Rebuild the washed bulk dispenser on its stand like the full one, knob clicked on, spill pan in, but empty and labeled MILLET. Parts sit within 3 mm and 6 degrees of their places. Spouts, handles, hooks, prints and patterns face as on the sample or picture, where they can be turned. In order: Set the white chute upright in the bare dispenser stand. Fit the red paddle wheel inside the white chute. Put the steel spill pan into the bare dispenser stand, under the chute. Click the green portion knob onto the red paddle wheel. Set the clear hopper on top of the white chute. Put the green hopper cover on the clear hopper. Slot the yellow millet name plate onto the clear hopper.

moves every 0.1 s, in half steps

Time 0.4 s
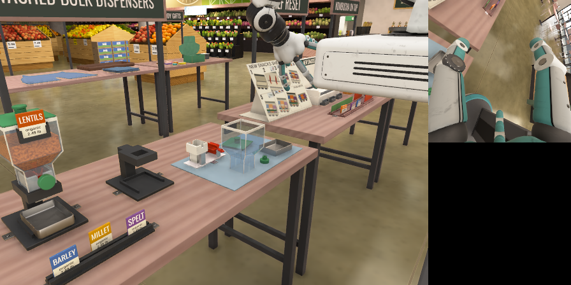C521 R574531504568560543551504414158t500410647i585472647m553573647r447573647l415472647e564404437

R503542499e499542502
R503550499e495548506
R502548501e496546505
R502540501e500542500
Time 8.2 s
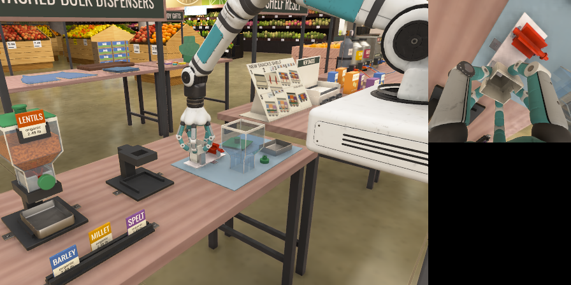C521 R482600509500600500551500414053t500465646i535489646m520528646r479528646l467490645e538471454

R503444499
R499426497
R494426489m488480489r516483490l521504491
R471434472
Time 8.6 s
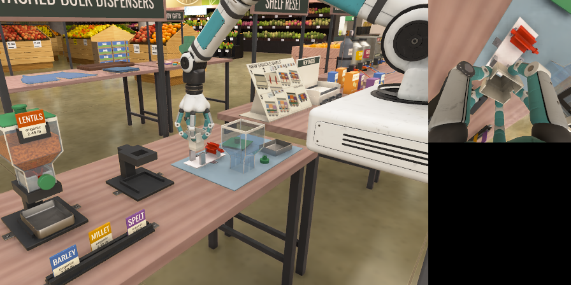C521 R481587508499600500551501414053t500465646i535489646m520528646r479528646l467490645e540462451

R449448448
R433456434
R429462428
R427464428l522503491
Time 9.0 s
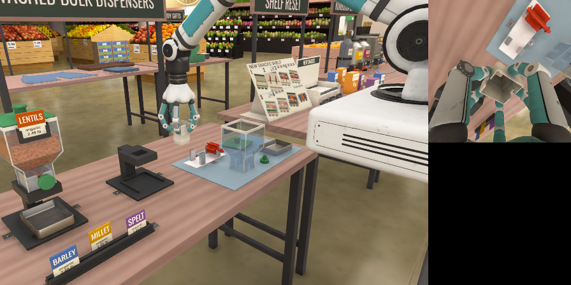C521 R468577495500600500551500414051t500465646i537488646m519528646r479525645l469492645e536458443

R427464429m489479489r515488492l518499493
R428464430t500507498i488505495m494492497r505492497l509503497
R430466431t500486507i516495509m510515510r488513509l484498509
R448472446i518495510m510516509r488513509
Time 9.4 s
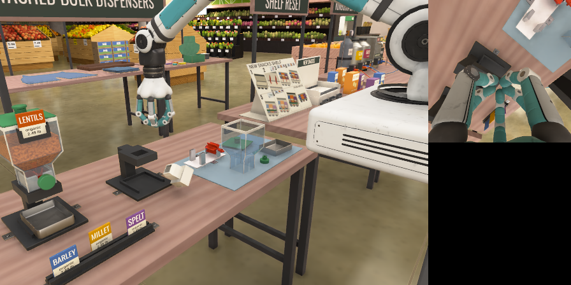C521 R451570480500600500551500414018t500480641i516495639m509512640r491513640l484494640e530459434

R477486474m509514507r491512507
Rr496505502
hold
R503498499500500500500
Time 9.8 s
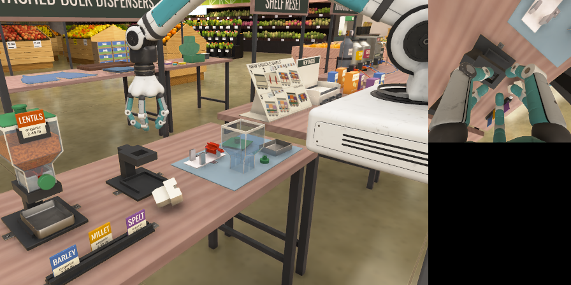C521 R448568477500600500551500414047t500468646i530490646m518525646r481525646l470490647e529459433

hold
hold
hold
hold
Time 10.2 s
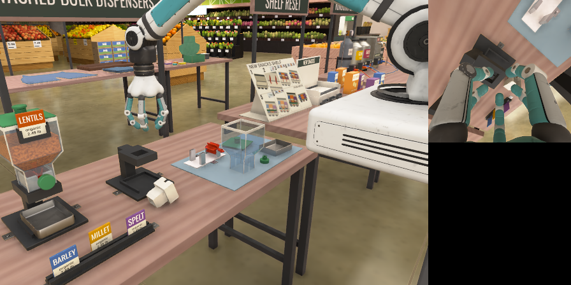C521 R448568476500600500551500414047t500468646i530490646m518526646r481526646l470490647e529459433

hold
R504496500501508507500t500498500i502499500m502502500r499502500l498499500
R504496500503516512500t500494500i506498500m504505500r497505500l494498500
R506494501503522517500t500491500i509497500m506507500r495507500l492497500
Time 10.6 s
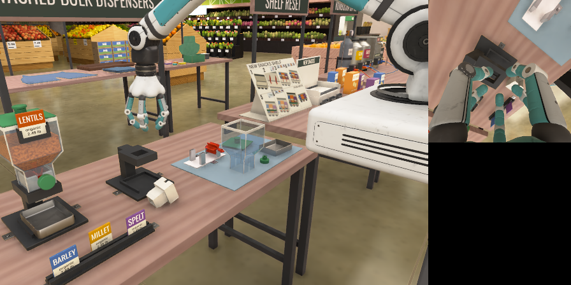C521 R448568476495600501546503411052t500466646i532490646m520528646r480527646l468490647e530457432

R506496501502524521500t500490500i510497500m506509500r494509500l490497500
R506494501501528522500t500492500i509497500m505507500r494508500l491497500
R505496498500530524500t500495500
R505498498498528523500i503499500
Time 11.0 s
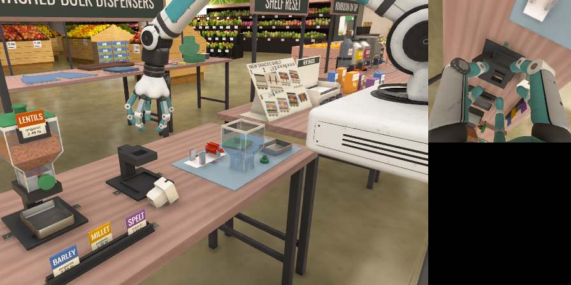C521 R448567476480598505526510404074t500455647i543486647m526536647r474537646l457486647e535450431

R507498499496528523500m501501500
R510498498494528524500
R511500494492528523500
R510502493488528521500
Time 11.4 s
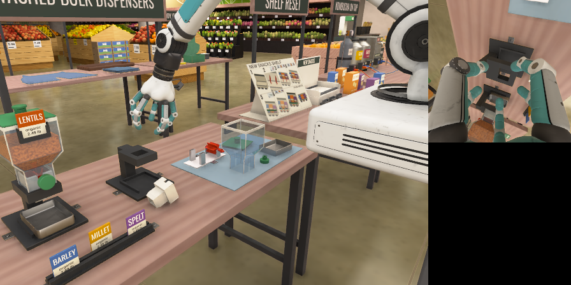C521 R449568476465593507503508400076t500454647i544486647m527537647r473538646l456486647e539445430

R510504492486526520500
R515504491484526521500
R516506490482526520500
R517508488479524517500
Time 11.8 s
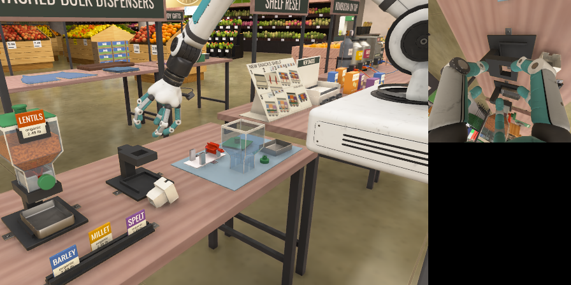C521 R451569474452588505483496402076t500454647i544486647m527537647r473538646l456486647e542443431

R517510486476524515500
R520512485473522512500
R522514481470520508500
R523514478468518507500
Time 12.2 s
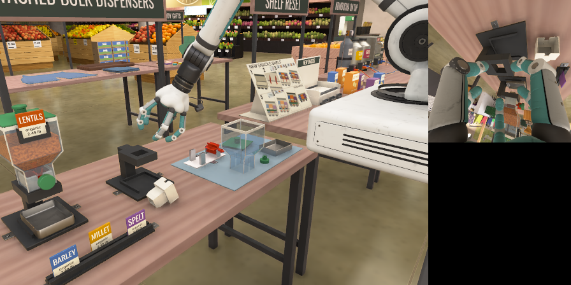C521 R454572470445584496468475409076t500454647i544486647m527537647r473538646l456486647e544443433

R524516476467516505500
R525520474465512500500
R528524471464510497500
R530524472463508494500
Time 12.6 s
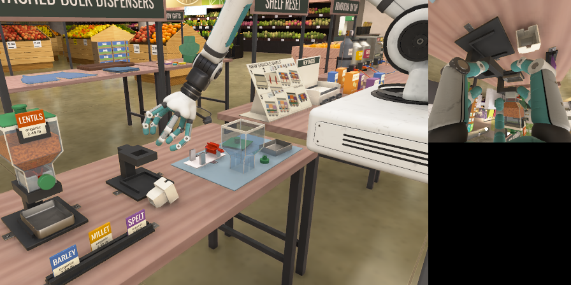C521 R459576464443580481460453422076t500454647i544486647m527537647r473538646l456486647e544445437

R530522472463508494500
R530524472466508493500
R528524471466508493500
R526528472468506492500
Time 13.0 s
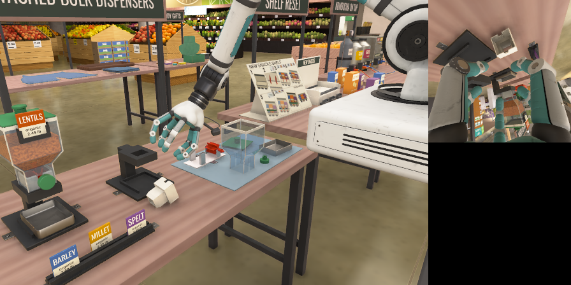C521 R465582457445576464452437439076t500454647i544486647m527537647r473538646l456486647e543450442

R523534478473506492500
R518542484478504495500
R514548489486502498500
R507542494492500499500
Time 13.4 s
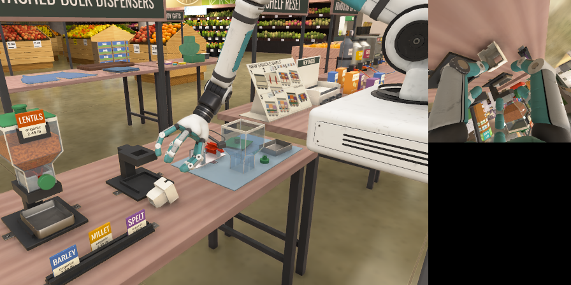C521 R468590453447571454448430451076t500454647i544486647m527537647r473538646l456486647e540458447

R503530497498500499500
R503514499
hold
hold
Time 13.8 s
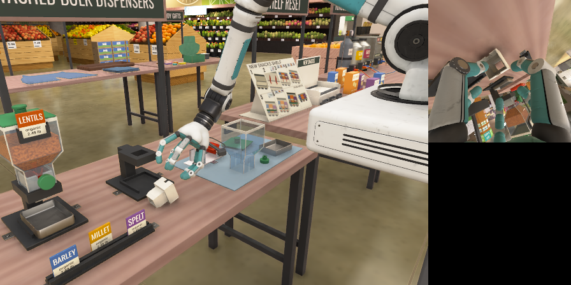C521 R469595453448571453447429453076t500454647i544486647m527537647r473538646l456486647e538462449

Rt500510500i503499500m495493500r505493500l497499499
Rt500510503m497495502r503495502l497499500
Rt500510502m497495502r503495502
Rt500512500m496494501r504494501
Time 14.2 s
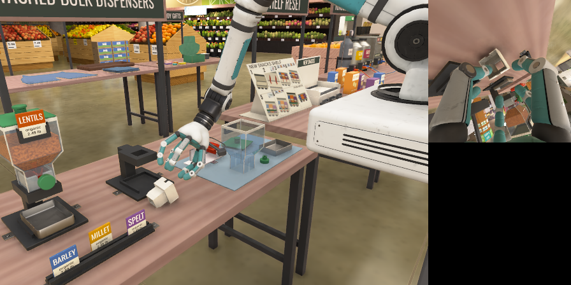C521 R469595453448571453447429452060t500465649i546485647m524532648r476532648l453485647e539462449

Rt500514498m494493499r506493499
Rm494492499r506492499
Rm495493499r506492499
Rr504495499
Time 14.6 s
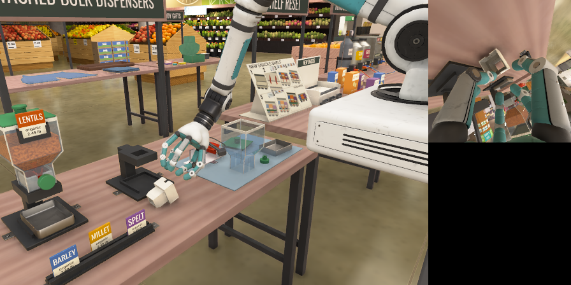C521 R469595453448571453447429452037t500478647i546485646m517523647r483523647l453485647e539462449

hold
hold
R494510493
R486524487
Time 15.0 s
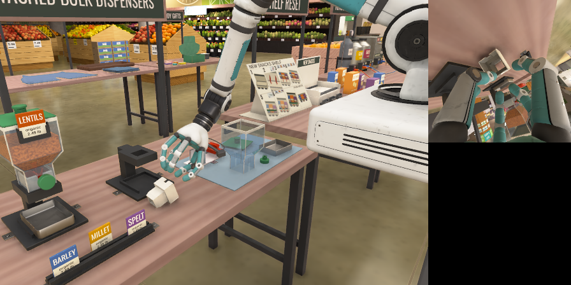C521 R468597452448571453447429452035t500478647i546485646m516522647r484522647l453485647e538462449

R482528481500502500500
R482524481
R486522483
R488518488
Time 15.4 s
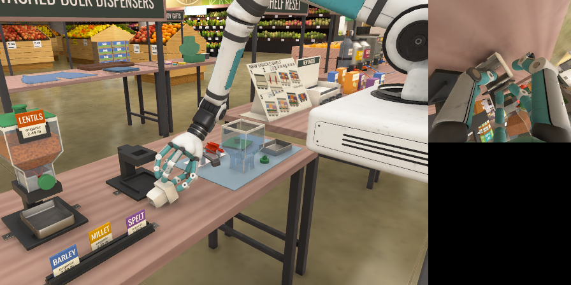C521 R464603448447571453447430453035t500478647i546485646m516521647r484522647l453485647e534467448

R494510493
hold
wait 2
Ri493502502l508502501
hold
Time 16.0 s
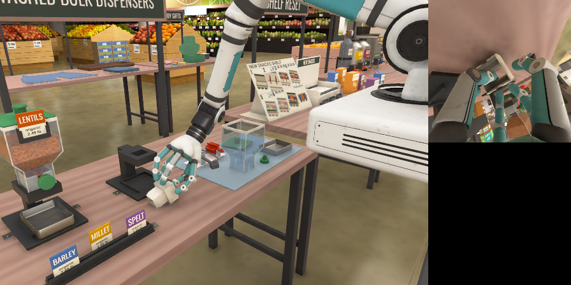C521 R463604448447571453447430453035t500478647i545485647m516521647r484522647l455485647e533469447

Ri492502501l508503501
Ri490503499l509503500
Ri490503499l510503499
Ri491503499l508503499
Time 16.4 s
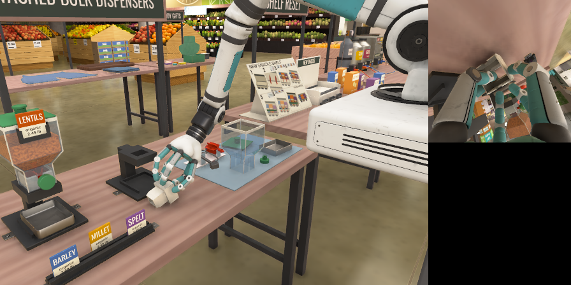C521 R463604448447571453447430453035t500478647i535488648m516521647r484522647l465489648e533469447

Ri492503499l508503499
Ri488504497l512503497
Ri487503496l513503496
Ri486502496l514501496
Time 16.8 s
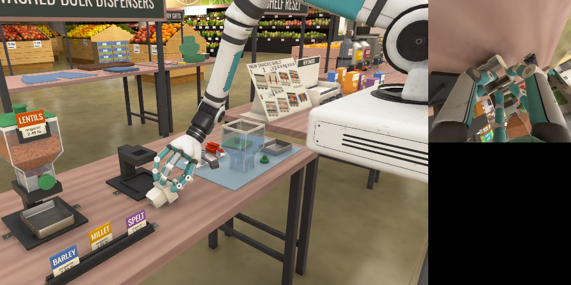C521 R463604448447571453447430453035t500478647i533491648m516521647r484522647l466491648e533469447

Ri486500495l514500495
Ri485498495l515498495
hold
hold
